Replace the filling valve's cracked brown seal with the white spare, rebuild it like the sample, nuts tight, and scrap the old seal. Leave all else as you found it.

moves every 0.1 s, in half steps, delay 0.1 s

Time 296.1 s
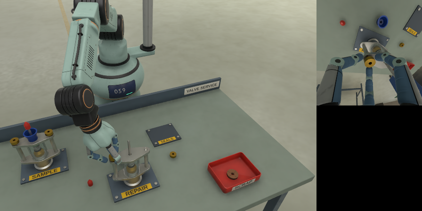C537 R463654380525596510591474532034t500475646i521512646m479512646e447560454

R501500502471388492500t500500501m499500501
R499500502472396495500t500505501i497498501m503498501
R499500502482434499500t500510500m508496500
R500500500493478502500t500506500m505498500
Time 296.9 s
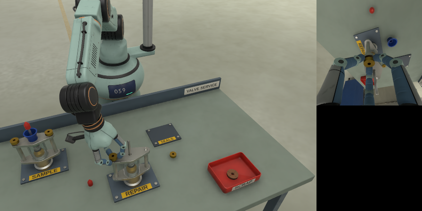C537 R463655381521598508545483588025t500480647i517509647m482511647e448558455

R500500500521604508500t500509497
R500498500523612508500i490496495m510492495
R500498500525614509500t500509497i488495495m510490495
R501500498525612509500t500510496i487494494
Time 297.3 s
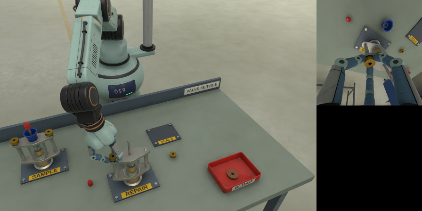C537 R463655381520598507594479528023t500481647i518509647m484512646e449558455

R501500498525614509500t500511495i486494493m511489494
R501500498523614508500m510489494
R499500498523616508500i484495492m509489495
R499500498525616507500m508489495
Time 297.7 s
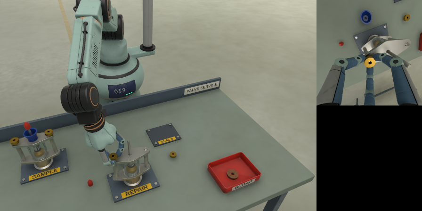C537 R463655380519598508583488445023t500481647i519508647m485511645e449558455

R498500499525614507500
R498500499525614509500m507490496
R498500499525614509500
R498500499523614508500m506491497
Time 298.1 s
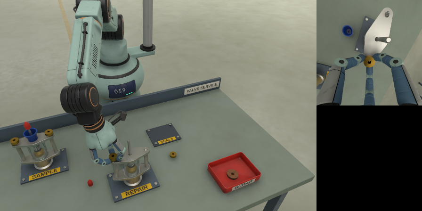C537 R463655380519598508512506401023t500480647i518508647m485509645e449558455

R498500499523614508500
R498500499523612506500
R498500499525614507500
R498500501525616507500i488495494m508495497
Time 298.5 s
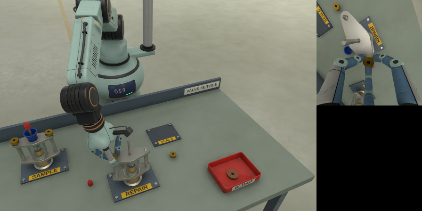C537 R463655380520598508433520428023t500479648i516509646m483507645e449558455

R498500501523612508500
R499500502523612508500i490494495m510496497
R499500502525614509500
R499500502525614507500
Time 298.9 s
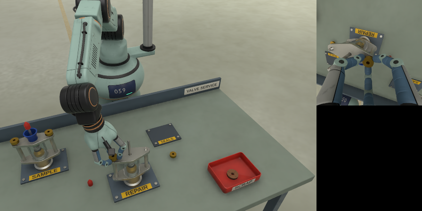C537 R463655381520598508402519507023t500479648i515509645m482507646e448558455

R499500502523614506500t500514494i491494497
R500500500523614508500
R500500500525612509500i492493497m512495495
R500502500523604508500
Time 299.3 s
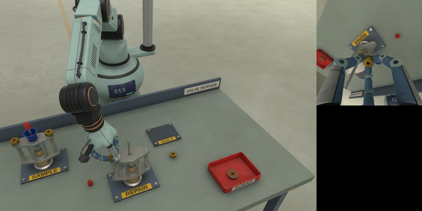C537 R463655381520598508441506581023t500480647i515510645m482508647e448558455

R500502500514568504500i492491496m513493493
hold
R500502500502504501500
hold
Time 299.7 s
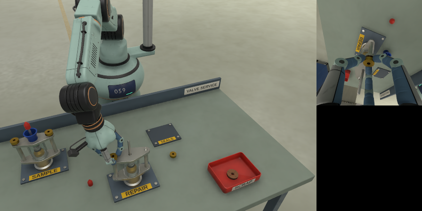C537 R463655381521598508478497597023t500481647i516510645m482509648e448558455

hold
R498502499502498494500t500509496i494493497m510494495
R498502499501490490500t500503499i498498499m503498499
R498502499491452487500t500499500i501501500m499501500
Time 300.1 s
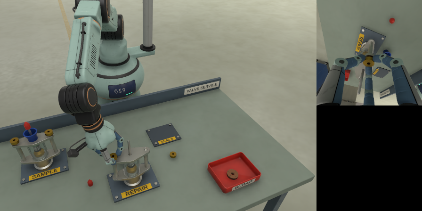C537 R463655381522597509477496597023t500480647i516510645m482509648e448558455

R498502499480410488500t500497500i503501500m498502500
R499502502474390489500t500495500i505502500m497503499
R500500500472388488500t500493499i507503500m494505498
R500500500472388488500i505503501m496504499
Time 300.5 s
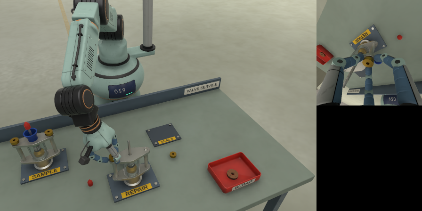C537 R463655381525596510423513562031t500476647i519511645m479511647e447560454

R498500499472388490500t500497500
R501500498472388490500m500501500
R501500498472386488500t500501500i501500500
R500500500472388488500i501500500
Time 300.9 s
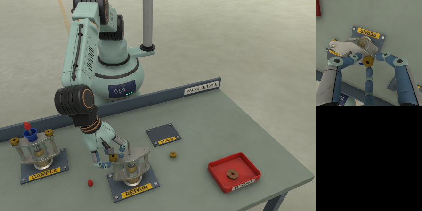C537 R463655380524596510406526480040t500472647i523514646m475514647e447560454

R500500500472390490500
R501500498472388490500
R501500498472388488500
R501500498472386488500
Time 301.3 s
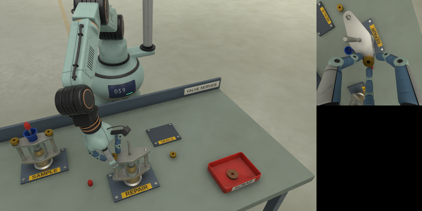C537 R463655380524597510455520413040t500472647i524514646m476514647e447560454

R500500500472386490500
R502500501472388490500
R502500501472390490500
R500500500472388490500
